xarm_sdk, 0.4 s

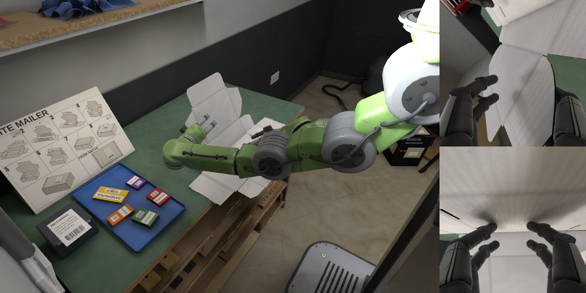R 539 -29 31, 79 0 -62, 0 100 0, 49, tips 18 -34 147, 18 32 146, -18 33 147, -18 -33 146. L 677 108 148, 35 -91 -23, 57 40 -71, 52, tips 18 35 146, 18 -33 147, -18 -33 146, -18 33 147. Base. Camera 92 735 727, 49 -61 -62, -79 -61 -4
right.set_servo_cartesian([539.0, -29.1, 30.9, 179.7, 52.0, 179.5])
right.set_gripper_position(332)
right.move_thumb(18.2, -33.6, 146.8)
right.move_index(18.4, 31.7, 146.1)
right.move_middle(-18.4, 33.0, 146.8)
right.move_ring(-18.4, -32.7, 146.4)
left.set_servo_cartesian([677.1, 108.4, 148.0, -108.0, 41.4, -170.9])
left.set_gripper_position(353)
left.move_thumb(18.4, 35.1, 146.3)
left.move_index(18.4, -33.2, 146.7)
left.move_middle(-18.4, -32.7, 146.3)
left.move_ring(-18.4, 32.7, 146.7)
base.move(0.0, 0.0, 0.0)

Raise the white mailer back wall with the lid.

right.set_servo_cartesian([539.0, -30.8, 23.8, 180.1, 51.7, 179.7])
right.set_gripper_position(341)
right.move_thumb(19.1, -32.1, 147.3)
right.move_index(18.4, 34.1, 147.5)
right.move_middle(-18.4, 33.3, 146.9)
right.move_ring(-18.4, -32.4, 146.4)
left.set_servo_cartesian([605.5, 104.5, 152.5, -102.6, 62.4, -183.5])
left.set_gripper_position(326)
left.move_thumb(18.4, 31.3, 146.4)
left.move_index(18.4, -33.8, 146.6)
left.move_middle(-18.4, -32.9, 146.4)
left.move_ring(-18.4, 32.9, 146.8)
base.move(0.0, -0.2, 0.0)
